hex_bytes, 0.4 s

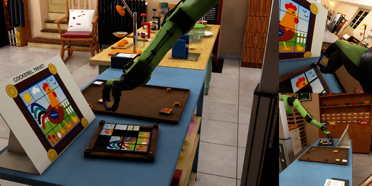R -109 497 1132, -22 96 15, -51 -24 83, 40, tips 14 18 124, 23 74 125, 6 72 125, -10 42 56. Base. Camera 605, 0 37 93, 100 -1 0

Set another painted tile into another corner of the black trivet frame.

B9A4836AC8FD70CC37BB1800800800800800800800800800800800800800800800
